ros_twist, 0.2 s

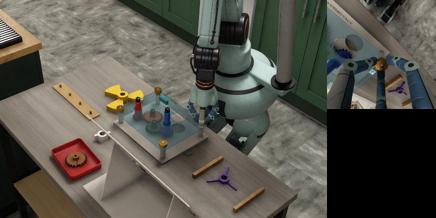R 256 171 69, -1 0 -100, -23 97 0, 20, tips 0 -18 146, 16 9 146, -16 7 146. Base. Camera 1171 1030 1115, -51 -59 -63, -77 64 2

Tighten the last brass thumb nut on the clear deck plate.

twist: {linear: {x: 0.000, y: 0.000, z: 0.000}, angular: {x: 0.00, y: -0.02, z: -2.22}}
gripper: {position: 0.006}
thumb: {thumb_x: 0.000, thumb_y: 0.000, thumb_z: 0.000}
index: {index_x: 0.000, index_y: 0.000, index_z: 0.000}
middle: {middle_x: 0.000, middle_y: 0.000, middle_z: 0.000}
cmd_vel: {linear: {x: 0.000, y: 0.000}, angular: {z: 0.00}}
